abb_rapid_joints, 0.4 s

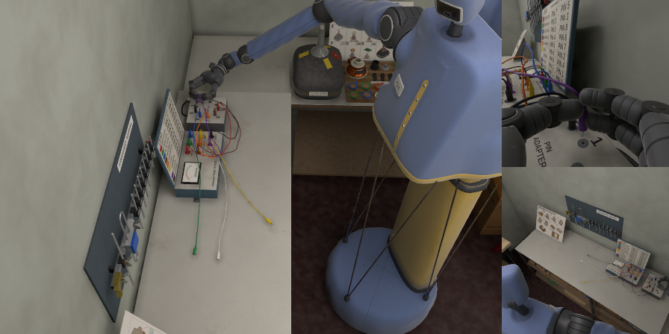R joints 10 67 -39 66 11 57 156, 754 -685 920, 73 68 -7, 68 -74 -4, 0, tips 0 -13 159, 15 3 160, -15 11 161. Torso joints 860. Base. Camera 898 1048 2503, -14 -62 -77, -97 24 -2
MoveAbsJ [9.9,66.7,-39.4,65.9,10.7,56.7,156.4], vmax, fine, tool0;
g_MoveTo 0.0;
Set_thumb [0.0,-13.2,159.5];
Set_index [15.2,2.6,160.3];
Set_middle [-15.2,11.2,160.9];
Set_torso [860.1];
Set_base [0.0,0.0,0.0];

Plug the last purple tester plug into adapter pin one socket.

MoveAbsJ [9.9,65.4,-39.6,64.3,12.1,57.9,154.0], vmax, fine, tool0;
Set_thumb [0.0,-2.7,153.0];
Set_index [15.2,-4.4,156.0];
Set_middle [-15.2,1.1,156.3];
